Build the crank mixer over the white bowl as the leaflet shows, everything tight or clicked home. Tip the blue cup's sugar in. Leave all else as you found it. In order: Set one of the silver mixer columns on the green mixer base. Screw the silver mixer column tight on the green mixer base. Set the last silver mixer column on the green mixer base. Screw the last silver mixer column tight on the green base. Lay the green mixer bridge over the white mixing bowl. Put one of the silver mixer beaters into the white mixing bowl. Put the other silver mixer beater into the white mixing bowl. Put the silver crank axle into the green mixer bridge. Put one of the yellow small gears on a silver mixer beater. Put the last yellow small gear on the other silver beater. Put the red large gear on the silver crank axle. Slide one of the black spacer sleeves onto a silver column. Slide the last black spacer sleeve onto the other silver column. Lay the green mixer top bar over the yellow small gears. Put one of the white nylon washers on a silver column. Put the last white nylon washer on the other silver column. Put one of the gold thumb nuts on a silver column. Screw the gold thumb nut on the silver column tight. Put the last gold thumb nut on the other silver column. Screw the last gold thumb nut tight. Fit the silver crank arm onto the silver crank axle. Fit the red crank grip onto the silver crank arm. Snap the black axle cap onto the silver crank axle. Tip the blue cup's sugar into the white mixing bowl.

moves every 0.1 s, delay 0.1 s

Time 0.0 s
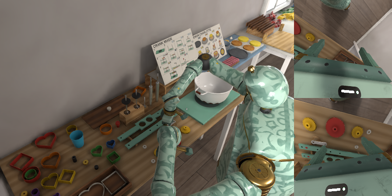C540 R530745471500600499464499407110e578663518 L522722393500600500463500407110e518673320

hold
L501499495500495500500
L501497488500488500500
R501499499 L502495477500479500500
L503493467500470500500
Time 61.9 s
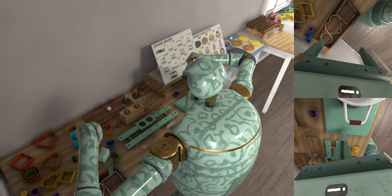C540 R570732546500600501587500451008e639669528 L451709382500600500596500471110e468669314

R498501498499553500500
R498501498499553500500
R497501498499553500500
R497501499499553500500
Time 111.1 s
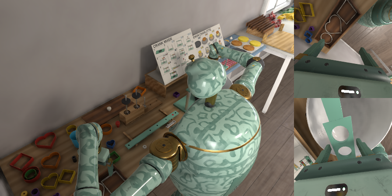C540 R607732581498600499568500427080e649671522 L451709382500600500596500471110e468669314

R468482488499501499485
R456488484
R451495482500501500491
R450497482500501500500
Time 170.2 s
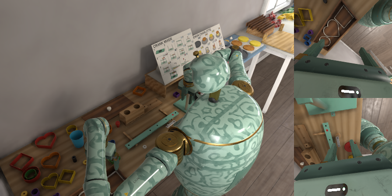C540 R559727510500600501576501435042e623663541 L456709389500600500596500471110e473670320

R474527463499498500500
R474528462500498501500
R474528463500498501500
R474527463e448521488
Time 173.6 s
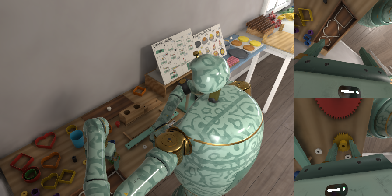C540 R518778455500600500580500441038e555701512 L456709389500600500596500471110e473670320

R500500500500500500462
hold
hold
hold
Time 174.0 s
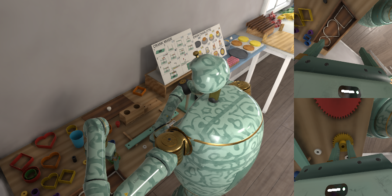C540 R518778455500600500580500441022e555701512 L456709389500600500596500471110e473670320

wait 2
R501491501
R503481504
R510472513e507478517
R517468523e515473526
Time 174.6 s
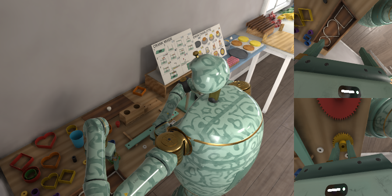C540 R519773456500600500580500441022e556698514 L456709389500600500596500471110e473670320

R523467531
R526468535500499499500
R527468536
R527469537500499499500
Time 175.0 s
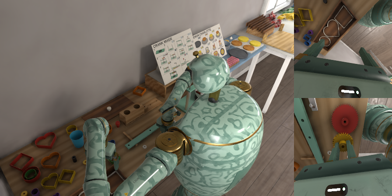C540 R529759470499600500581501441022e566687527 L456709389500600500596500471110e473670320

R527469537
R527469537
R526468537500499499500
R526468536e551472512
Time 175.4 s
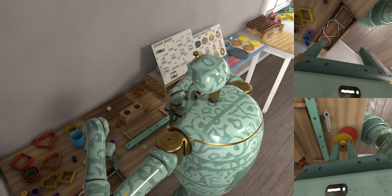C540 R541745487499600500582501442022e585675538 L456709389500600500596500471110e473670320

R526469536e553474508
R527469536500499500500e554478502
R527468537
R526468537
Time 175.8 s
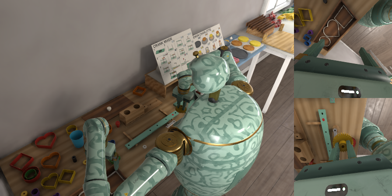C540 R552731503499600500583501444022e609665542 L456709389500600500596500471110e473670320

R526469537500500499500
R526469537500499499500
R526469536
R526469537500499500500
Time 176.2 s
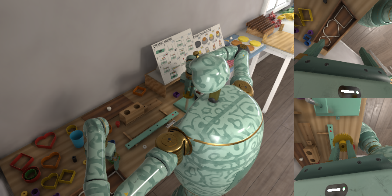C540 R563717520499600500583501444022e631660538 L456709389500600500596500471110e473670320

R527475540
R529483542
R531491544500499499500
R531498546
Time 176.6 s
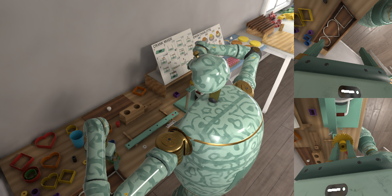C540 R575708537499600500584501445022e646661533 L456709389500600500596500471110e473670320

R531503546501499500500
R531506545501499500500
R529509541
R526511537
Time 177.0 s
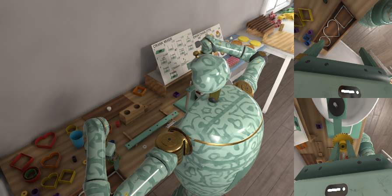C540 R589710557499600499584500446022e654665529 L456709389500600500596500471110e473670320

R519508528501499500500
R513505518
R507502508
R502501502
